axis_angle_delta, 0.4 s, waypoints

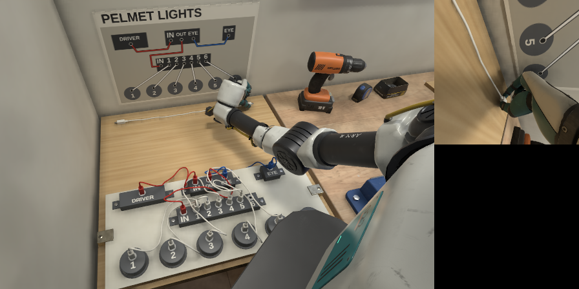R 514 -562 14, -33 -55 -76, 83 -56 5, 1, tips 14 34 124, 16 57 126, 6 43 71, -10 40 63, -21 39 57. Base. Camera 112 157 677, 40 -54 -74, -78 -63 4

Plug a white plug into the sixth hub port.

position: -0.3 0.4 3.5; rotation: 0.89 0.09 0.44 4.2; gripper: 0.0; thumb: 0.2 0.6 -0.1; index: 0.1 -0.6 -0.2; middle: 0.0 0.0 -0.4; ring: 0.0 0.1 -0.3; little: 0.0 0.1 -0.3
